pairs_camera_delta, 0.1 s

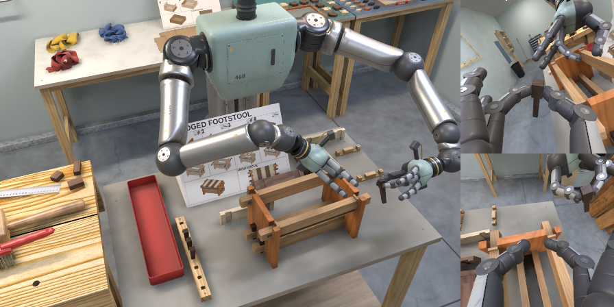R 330 52 1282, 79 41 45, 18 54 -82, 19, tips 0 -19 145, 23 102 129, 0 18 146, -23 101 131. L 448 88 1216, -93 29 -21, -25 -12 96, 10, tips 0 15 144, 23 -78 145, 0 -13 146, -23 -78 145. Base. Camera 1995, -3 -76 -65

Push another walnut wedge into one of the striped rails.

R: position x=+12 y=-16 z=+35 rotation rx=-2.0 ry=-4.4 rz=+1.4 grip=+1 thumb thumb_x=+0 thumb_y=+0 thumb_z=+0 index index_x=+0 index_y=+0 index_z=+0 middle middle_x=+0 middle_y=+0 middle_z=+0 ring ring_x=+0 ring_y=+3 ring_z=-2 | L: position x=+13 y=+1 z=+4 rotation rx=-16.2 ry=+4.6 rz=-4.6 grip=-10 thumb thumb_x=+0 thumb_y=-28 thumb_z=-16 index index_x=+0 index_y=+0 index_z=+0 middle middle_x=+0 middle_y=+42 middle_z=-30 ring ring_x=+0 ring_y=+0 ring_z=+0 | base forward=+0 left=+0 turn_left=+0.0
